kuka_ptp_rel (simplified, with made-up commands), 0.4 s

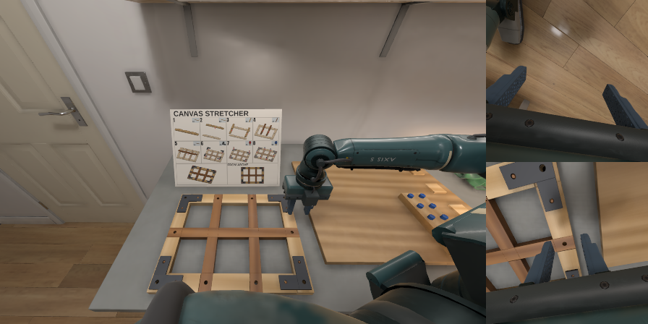R joints 92 74 -104 130 -97 81 77, 333 -285 919, 0 0 -100, -34 -94 0, 39. L joints -14 30 -56 40 -145 7 -154, 21 369 402, 1 -1 -100, -1 100 -1, 110. Torso joints 405. Base. Head -20 39. Camera 110 -29 1343, 73 -27 -63, -34 -94 0

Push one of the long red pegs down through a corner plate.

R: PTP_REL {A1 -1.23, A2 18.35, A3 1.42, A4 0.18, A5 -0.38, A6 0.61, A7 -18.10}
